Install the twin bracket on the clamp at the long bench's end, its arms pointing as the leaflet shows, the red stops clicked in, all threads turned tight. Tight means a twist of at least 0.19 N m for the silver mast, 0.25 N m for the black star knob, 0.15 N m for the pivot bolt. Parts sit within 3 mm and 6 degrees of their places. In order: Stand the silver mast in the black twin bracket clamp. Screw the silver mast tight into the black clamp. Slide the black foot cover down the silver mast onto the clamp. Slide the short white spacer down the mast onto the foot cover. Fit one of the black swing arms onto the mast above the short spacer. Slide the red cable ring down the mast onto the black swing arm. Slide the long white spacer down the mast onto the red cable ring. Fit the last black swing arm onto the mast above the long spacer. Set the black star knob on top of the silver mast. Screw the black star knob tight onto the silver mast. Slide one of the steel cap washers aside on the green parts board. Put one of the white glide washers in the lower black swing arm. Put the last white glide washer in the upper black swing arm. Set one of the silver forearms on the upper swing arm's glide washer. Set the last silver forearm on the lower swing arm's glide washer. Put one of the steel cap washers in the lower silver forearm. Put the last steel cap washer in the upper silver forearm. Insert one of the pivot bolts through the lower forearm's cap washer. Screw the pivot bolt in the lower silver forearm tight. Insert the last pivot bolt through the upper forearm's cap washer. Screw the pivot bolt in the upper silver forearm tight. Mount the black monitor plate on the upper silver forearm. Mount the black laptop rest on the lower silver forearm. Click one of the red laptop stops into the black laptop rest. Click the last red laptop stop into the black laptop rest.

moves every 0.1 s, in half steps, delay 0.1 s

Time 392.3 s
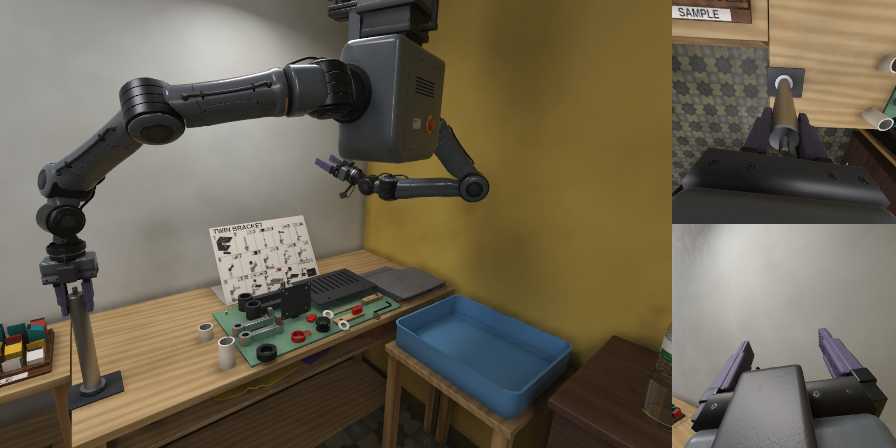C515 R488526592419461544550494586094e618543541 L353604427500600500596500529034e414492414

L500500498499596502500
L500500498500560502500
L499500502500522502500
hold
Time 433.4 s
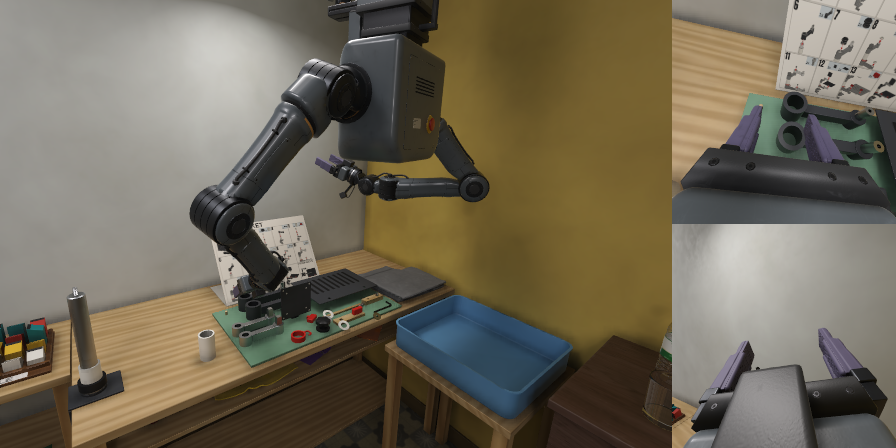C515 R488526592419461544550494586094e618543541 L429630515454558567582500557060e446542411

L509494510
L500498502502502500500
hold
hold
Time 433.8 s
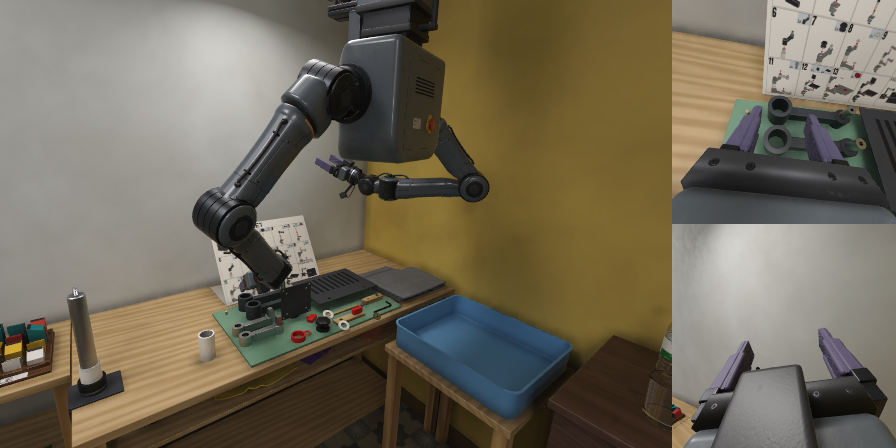C515 R488526592419461544550494586094e618543541 L431629516455557569584500555060e446542411

L500526498500500500503
L498550499
L502558500
L500554498
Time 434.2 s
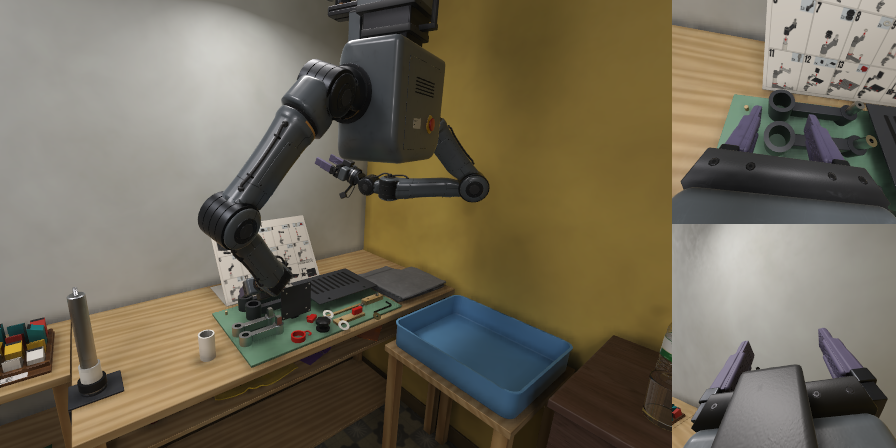C515 R488527592419461544550494586094e618543541 L430636516455557569584500555063e448545413

L500546498
L500532500
L500516500
hold
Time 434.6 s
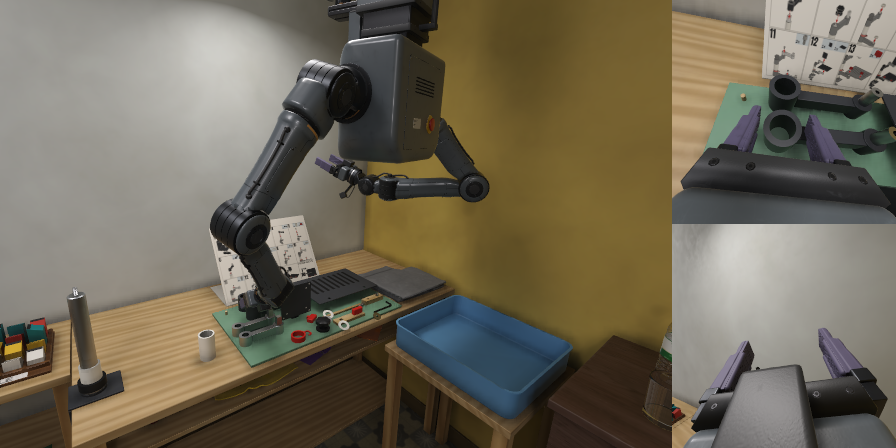C515 R488526592419461544550494586094e618543541 L430645516455557569584500555063e452549419

L500500500
hold
L500500500500500498460
L500500500500500500460
L500500500500500500460
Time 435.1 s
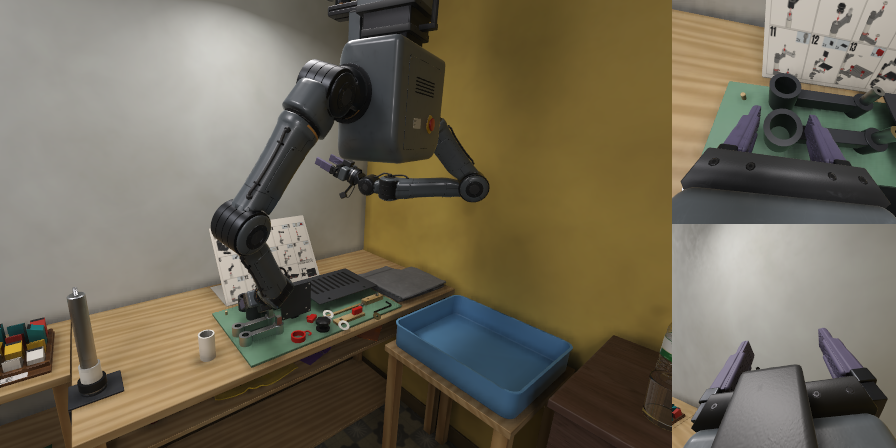C515 R488526592419461544550494586094e618543541 L430645516455557569584500555063e451549419

hold
L500500500500500500460
L500500500500500500490
L500500500500500500490
L500500500500500500490
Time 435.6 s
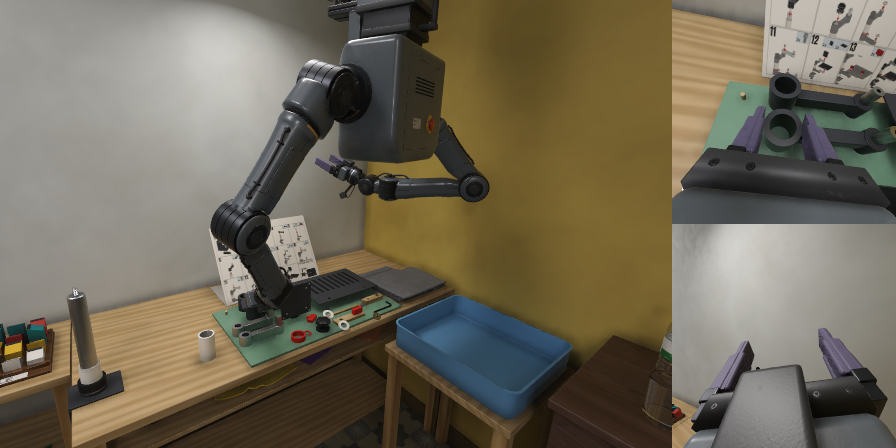C515 R488526592419461544550494586094e618543541 L430645516455557569584500555051e452549419

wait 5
L497474497
L492450492
L471436472
L455434449
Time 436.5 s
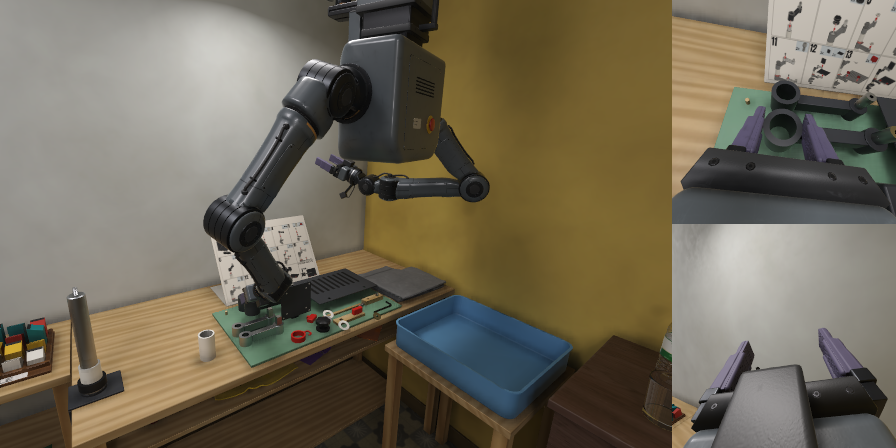C515 R488526592419461544550494586094e618543541 L428637513455558568584500555051e447544412

L444438433
L442442430
L440444432
L438444431502498500500
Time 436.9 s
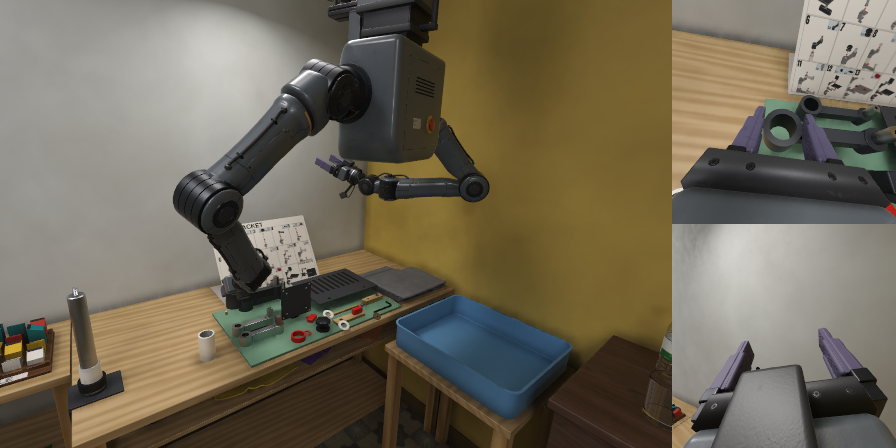C515 R488526592419461544550494586094e618543541 L417625500455558568584500555051e442533401

L438444431
L440446430
L440444430
L440444430
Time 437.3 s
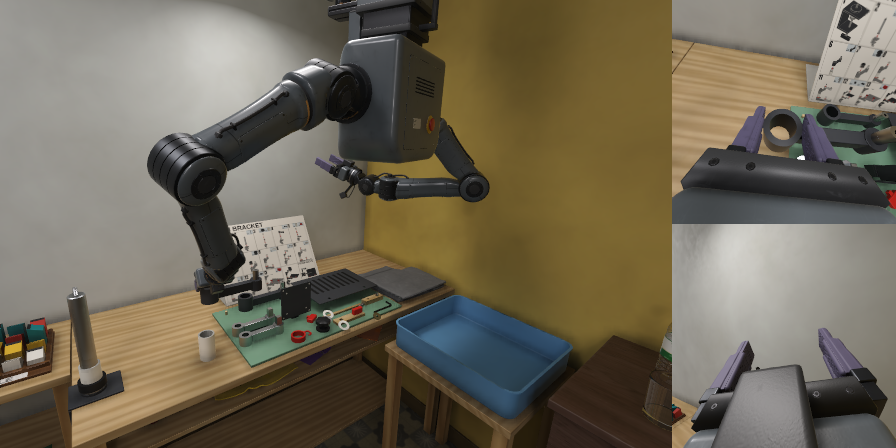C515 R488526592419461544550494586094e618543541 L404613485455558568583500555051e439517390

L440446430
L440446430
L440444430
L439444428
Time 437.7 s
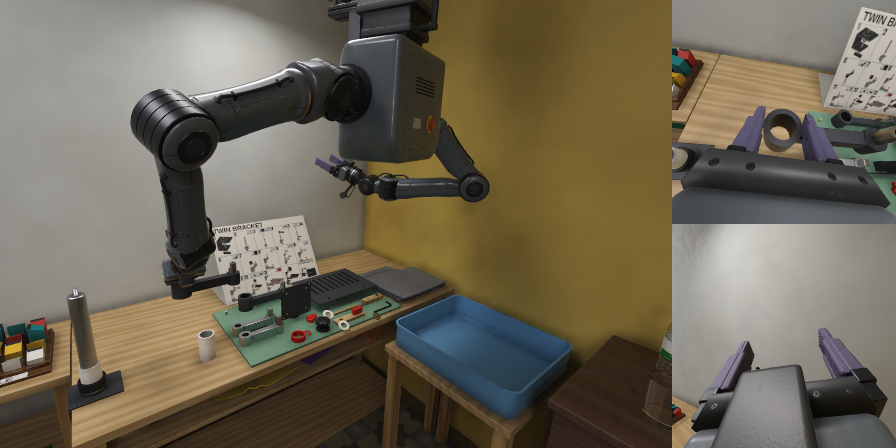C515 R488526592419461544550494586094e618543541 L390601469455558568583500555051e439502382

L439444428
L440444430
L440446430
L440446430
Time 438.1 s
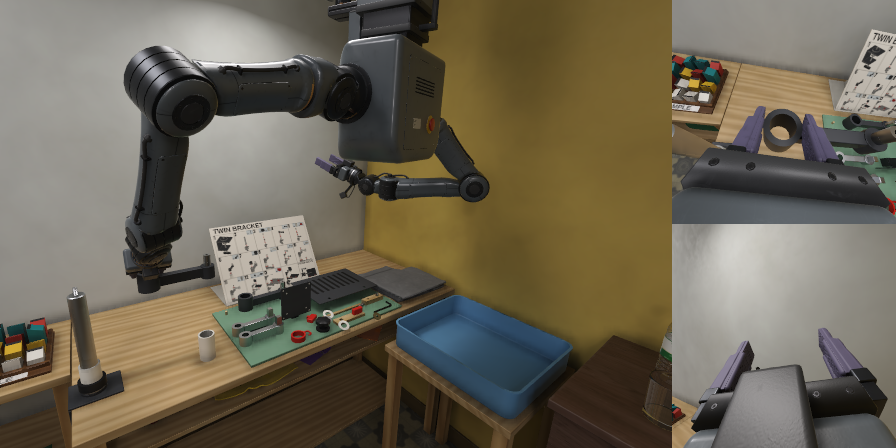C515 R488526592419461544550494586094e618543541 L375588452455558568584500555051e442487376

L437446429
L437448427
L437452427
L438460431500498500500
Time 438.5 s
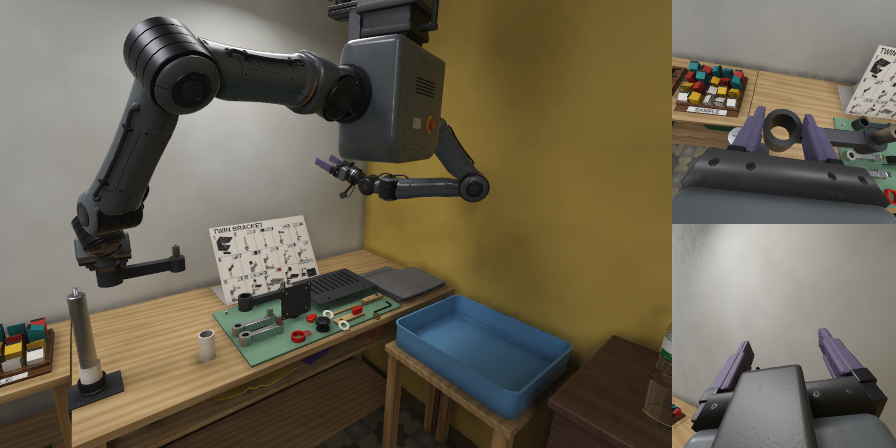C515 R488526592419461544550494586094e618543541 L361577436455558568584500555051e444480374

L442478450
L453494475502498500500
L475502492
L491500498
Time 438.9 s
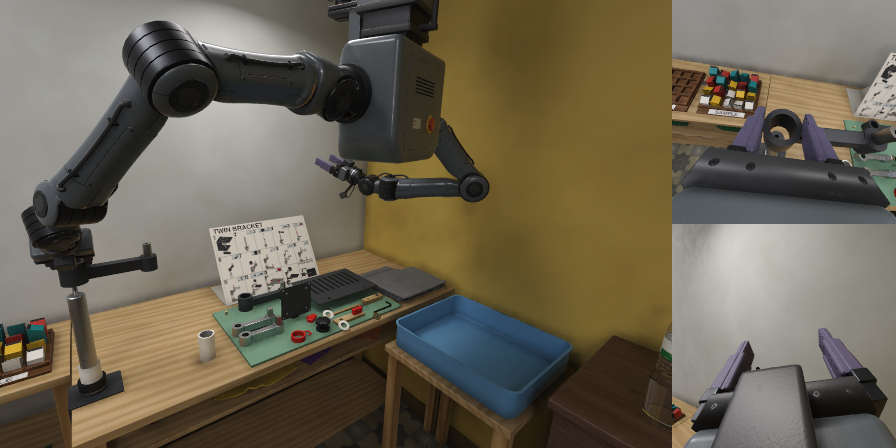C515 R488526592419461544550494586094e618543541 L352574429454557568583500556051e443483375

hold
hold
L502498500501500498500
hold
hold
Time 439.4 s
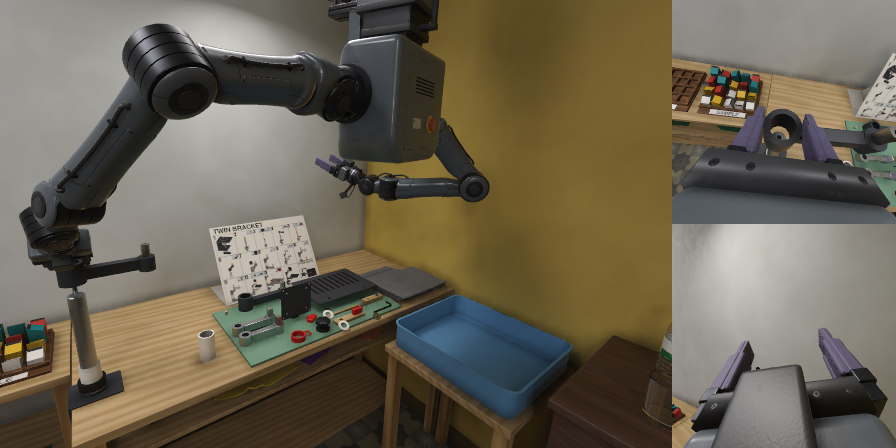C515 R488526592419461544550494586094e618543541 L352575429454558568583500556051e443483375

hold
L500516500503500497500
L500532502505502497500
L503534503
L500524502502500500500
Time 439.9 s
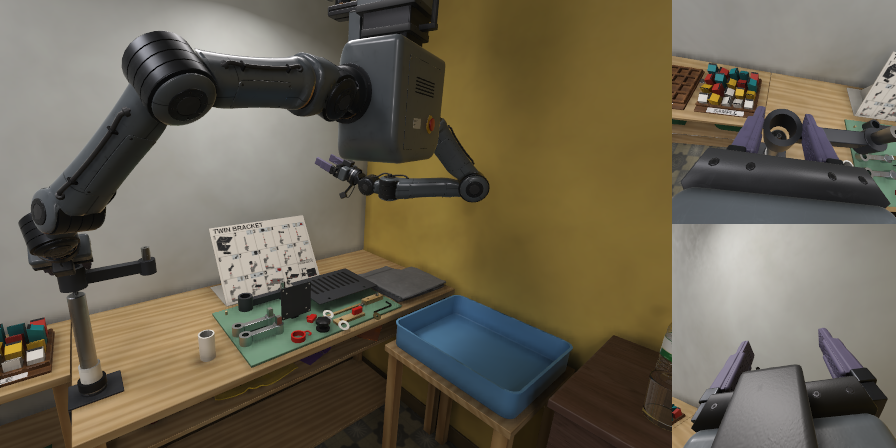C515 R488527592419461544550494586094e618543541 L352580429456557569583498555051e441487377

L498518499
L500516498
L502510500
hold
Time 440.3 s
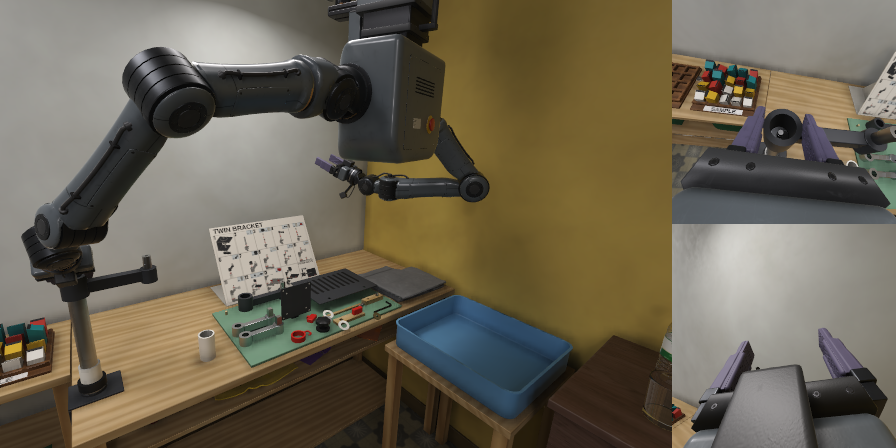C515 R488526592419461544550494586094e618543541 L352584429455557569583499555051e440490378

hold
hold
L500530500
L500564500
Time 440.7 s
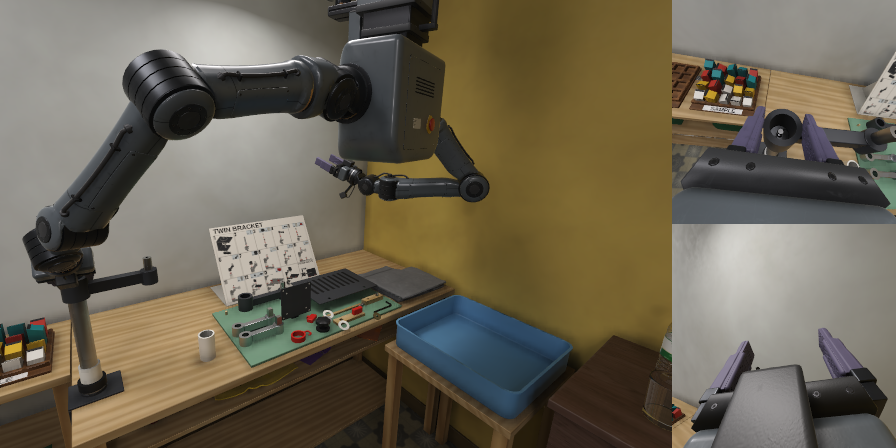C515 R488527592419461544550494586094e618543541 L352586429455557569583499555051e440492379

L502580501e481562531
L500580500
L500582500
L502584500
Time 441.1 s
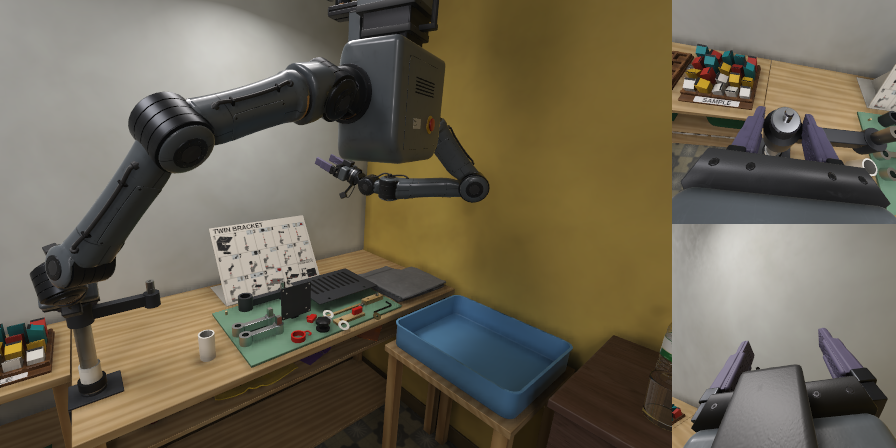C515 R488526592419461544550494586094e618543541 L352605429455557569583499555051e437507386

L500580500
L498578500
L498568500
L500556500
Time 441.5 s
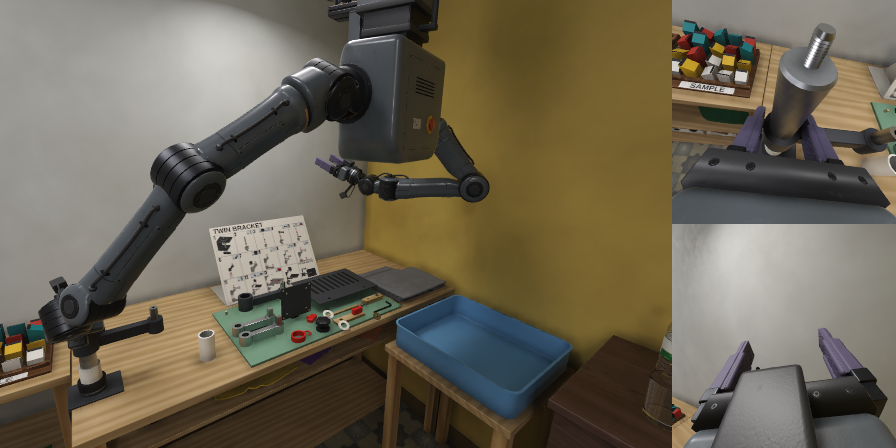C515 R488526592419461544550494586094e618543541 L352621429456557569584499555051e437522396

L500538498
L500522498
L500508500
hold
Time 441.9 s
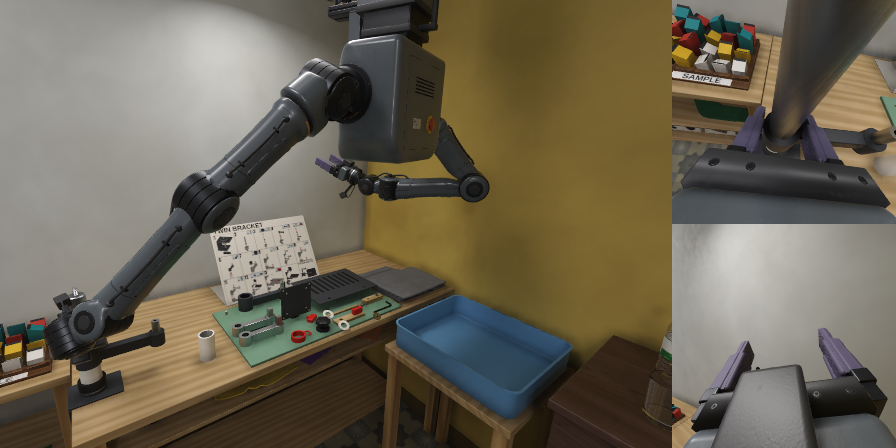C515 R488526592419461544550494586094e618543541 L352628429455557569583499555051e439535409

L500500500
hold
hold
L500498500
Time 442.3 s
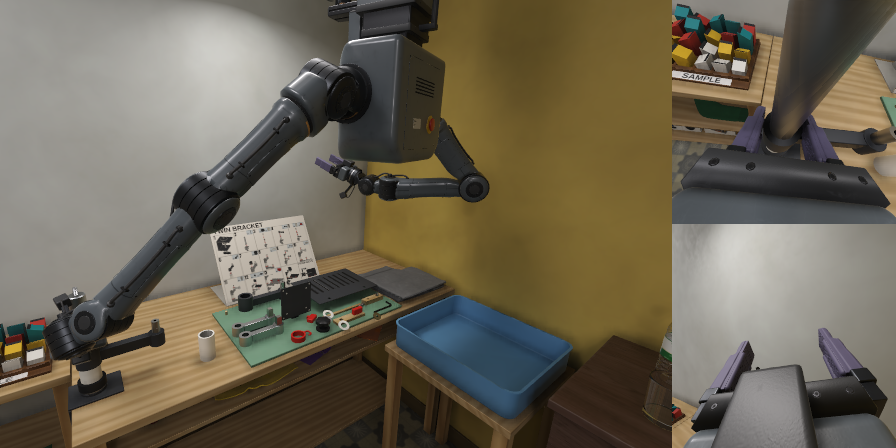C515 R488527592419461544550494586094e618543541 L352628429455557569583499555051e439535409

L500498500501500498500
hold
hold
L500498500
hold
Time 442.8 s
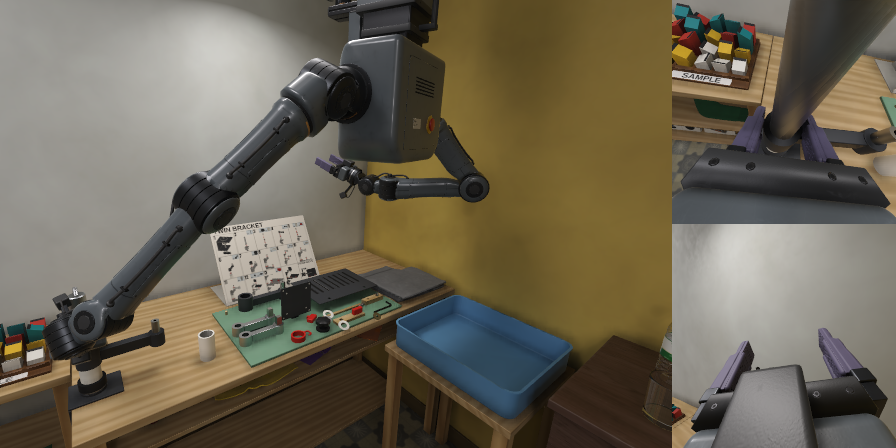C515 R488526592419461544550494586094e618543541 L352628429455557569583498555051e439535410

hold
hold
L500498500501500498514
L500500500500500500500
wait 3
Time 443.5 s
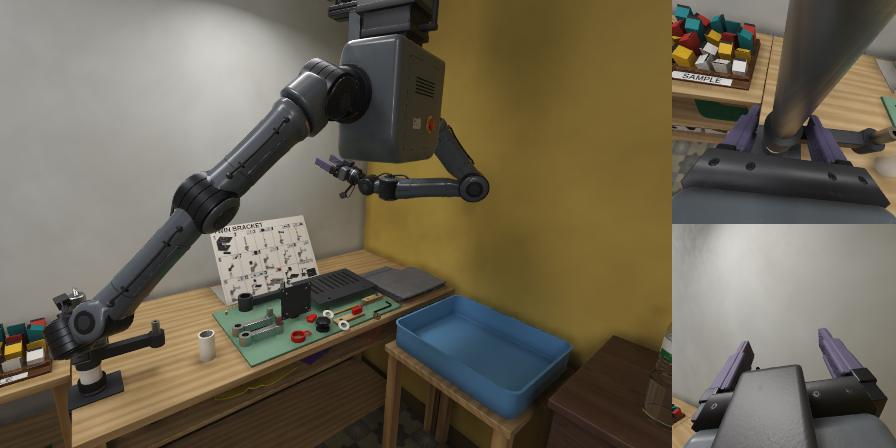C515 R488526592419461544550494586094e618543541 L352628429455557569583499555065e439535409

hold
L509476485
L520450470
L526434455498500500500
L528430462
